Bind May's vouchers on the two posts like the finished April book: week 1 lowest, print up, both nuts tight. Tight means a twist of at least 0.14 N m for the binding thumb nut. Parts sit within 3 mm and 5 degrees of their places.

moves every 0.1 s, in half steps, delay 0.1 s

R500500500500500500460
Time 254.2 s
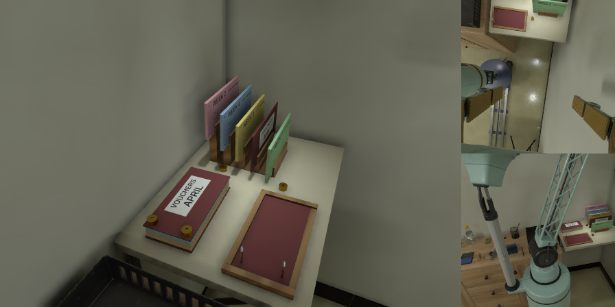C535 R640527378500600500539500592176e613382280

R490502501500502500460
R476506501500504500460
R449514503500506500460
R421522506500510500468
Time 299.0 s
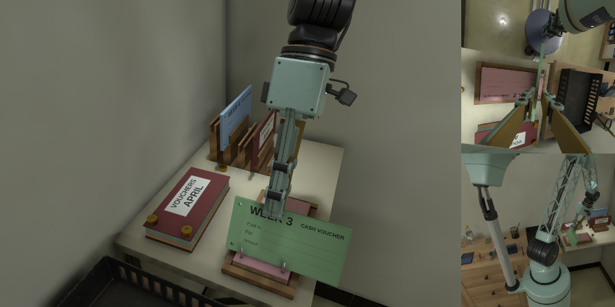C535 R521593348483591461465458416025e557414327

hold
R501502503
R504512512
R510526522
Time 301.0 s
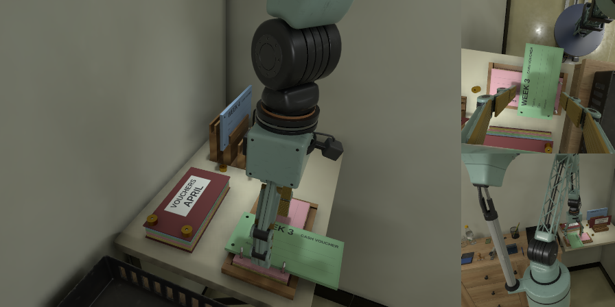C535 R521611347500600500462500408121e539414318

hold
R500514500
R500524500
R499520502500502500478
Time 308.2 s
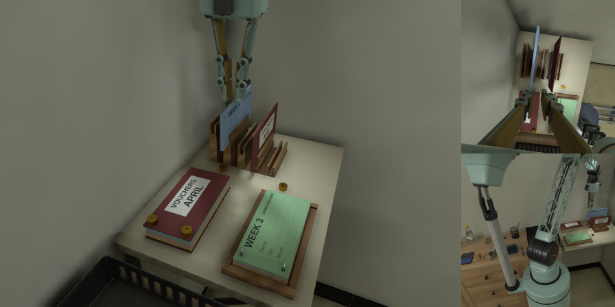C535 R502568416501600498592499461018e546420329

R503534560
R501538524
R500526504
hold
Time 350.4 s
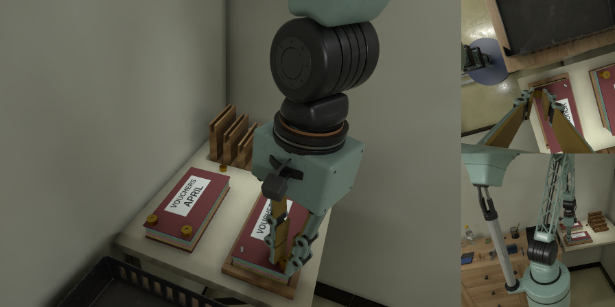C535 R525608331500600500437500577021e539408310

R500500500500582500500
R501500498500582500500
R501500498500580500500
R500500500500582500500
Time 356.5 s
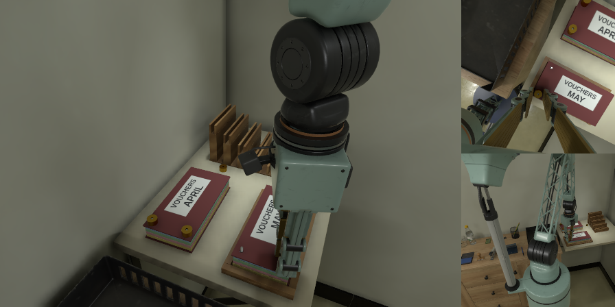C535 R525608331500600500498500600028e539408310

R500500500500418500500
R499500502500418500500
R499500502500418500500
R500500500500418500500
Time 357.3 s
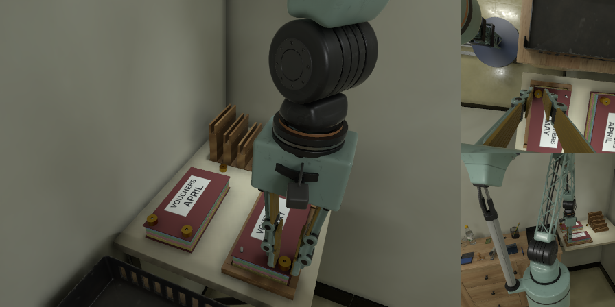C535 R525608331500600500407500536028e539408310

hold
hold
hold
R500500500500500500490
hold
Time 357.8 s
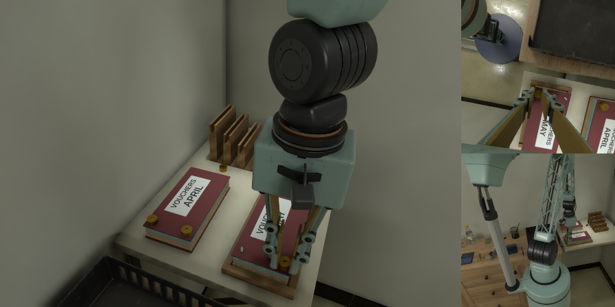C535 R525608331500600500405500532020e539408310

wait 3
R500500500500534500500
R500500500500568500500
R500500500500582500500
R500500500500582500500
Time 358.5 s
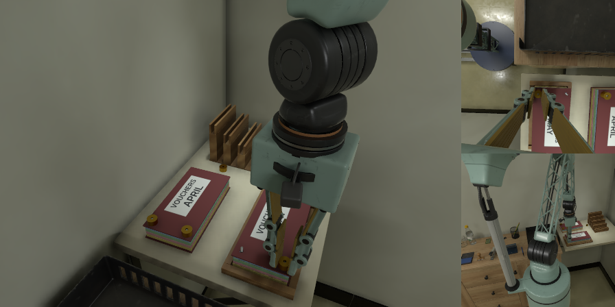C535 R525608331500600500416500555019e539408310

R500500500500582500500
R500500500500582500500
R500500500500582500500
R500500500500582500500
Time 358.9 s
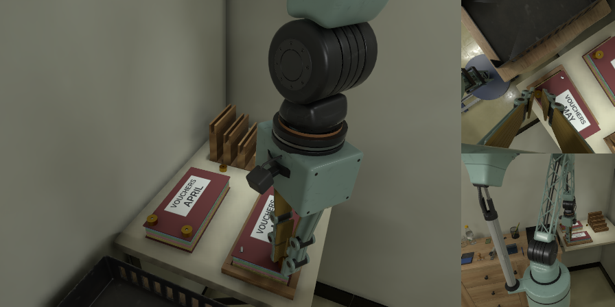C535 R525608331500600500463500593019e539408310

R500500500500580500500
R500500500500580500500
R500500500500582500500
R500500500500582500500
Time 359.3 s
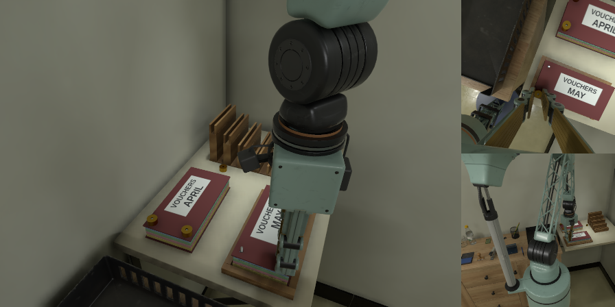C535 R525608331500600500523500597019e539408310

R500500500500582500500
R500500500500582500500
R500500500500582500500
R500500500500582500500
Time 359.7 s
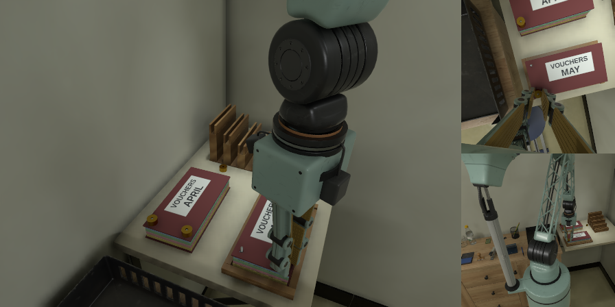C535 R525608331500600500575500566019e539408310

R500500500500582500500
R500500500500582500500
R500500500500580500500
R500500500500582500500
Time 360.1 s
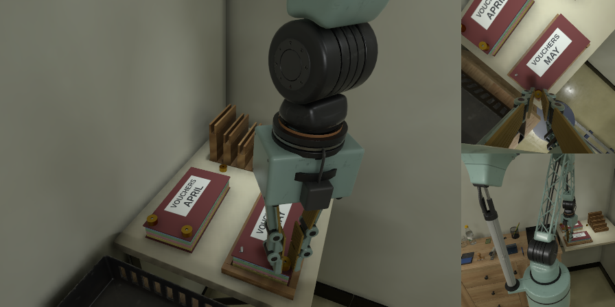C535 R525608331500600500599500510019e539408310

R500500500500582500500
R500500500500582500500
R500500500500580500500
R500500500500580500500
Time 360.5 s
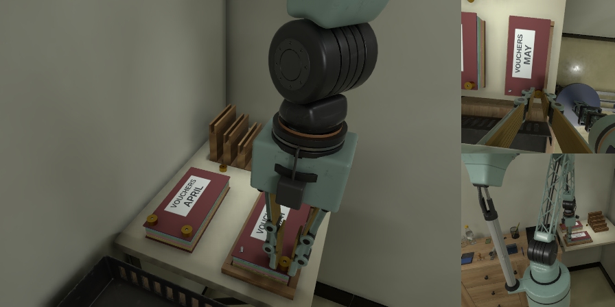C535 R525608331500600500591500458019e539409310

R500500500500582500500
R500500500500582500500
R500500500500582500500
R500500500500582500500
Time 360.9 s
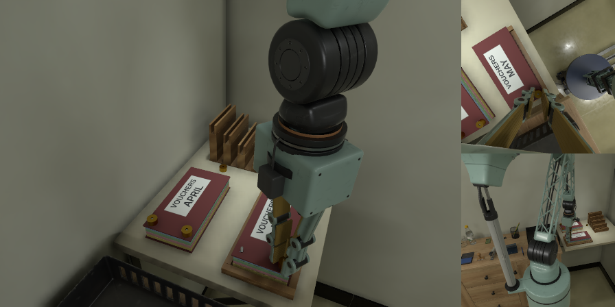C535 R525608331500600500543500410019e539409310

R500500500500582500500
R500500500500582500500
R500500500500582500500
R500500500500582500500
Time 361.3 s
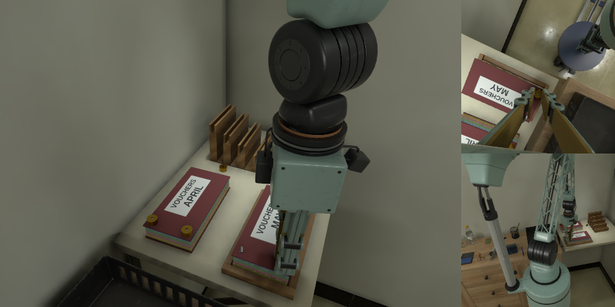C535 R524608331500600500483500401019e539409310

R500500500500582500500
R500500500500566500510
R500500500500534500508
hold
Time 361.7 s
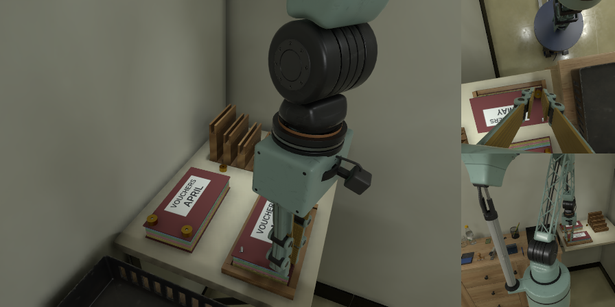C535 R525608331500600500432500426019e539409310

hold
hold
hold
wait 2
R500500500500466500500
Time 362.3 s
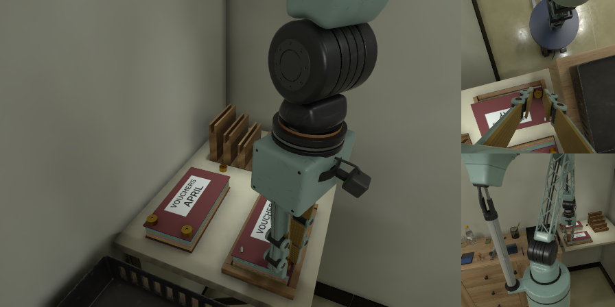C535 R525608331500600500430500429028e539409310

R500500500500432500500
R500500500500418500500
R500500500500418500500
R500500500500418500500
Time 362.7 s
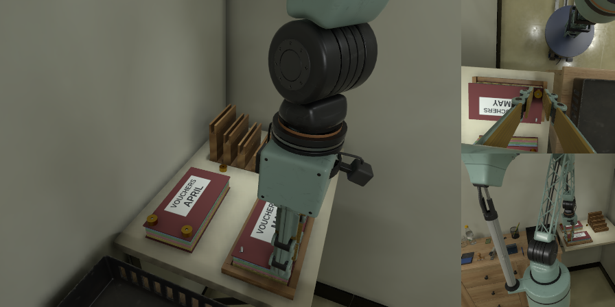C535 R525608331500600500463500407028e539409310

R500500500500420500500
R501500498500418500500
R501500498500418500500
R500500500500420500500
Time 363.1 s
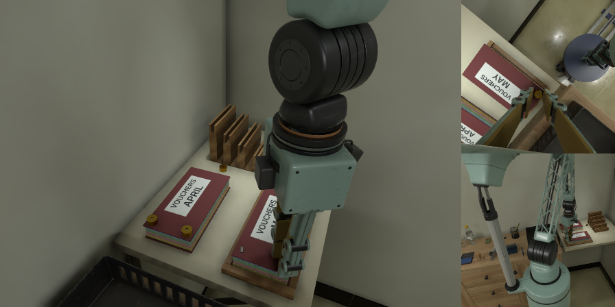C535 R525608331500600500523500403028e539409310

R500500500500420500500
R500500500500418500500
R500500500500418500500
R500500500500418500500
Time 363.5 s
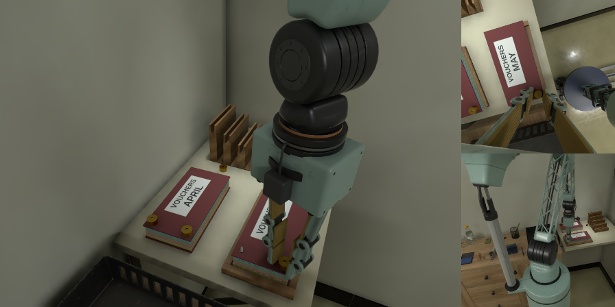C535 R525608331500600500574500433028e539409310

R501500498500420500500
R501500498500420500500
R500500500500420500500
R500500500500420500500
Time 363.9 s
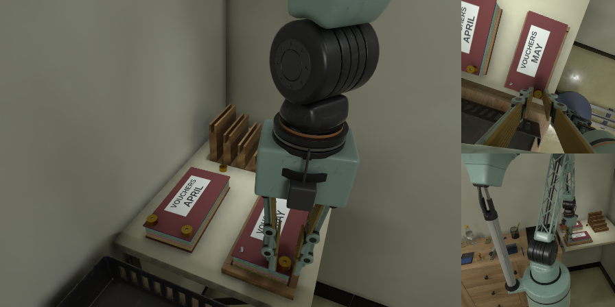C535 R525608331500600500599500488028e539408310

R500500500500418500500
R502500501500418500500
R502500501500420500500
R500500500500420500500
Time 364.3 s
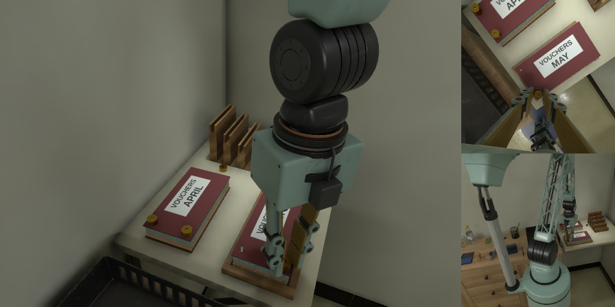C535 R525608331500600500588500547028e539409310

R500500500500418500500
R500500500500418500500
R502500501500420500500
R500500500500420500500
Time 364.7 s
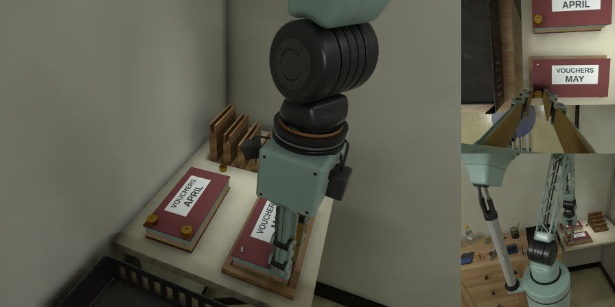C535 R525608331500600500552500586028e539409310

R500500500502418501500
R500500500502418501500
R500500500500420500500
R499500502500420500500
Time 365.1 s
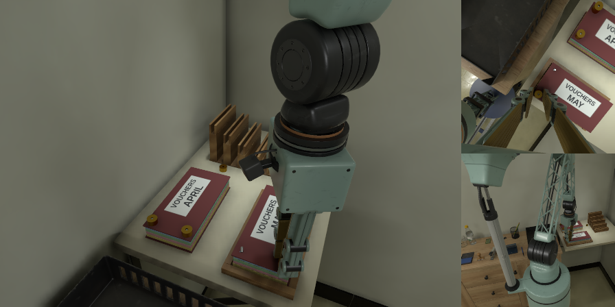C535 R525608331500600500486500599028e539408310

R499500502500418500500
R500500500500418500500
R500500500500418500500
R500500500500420500500
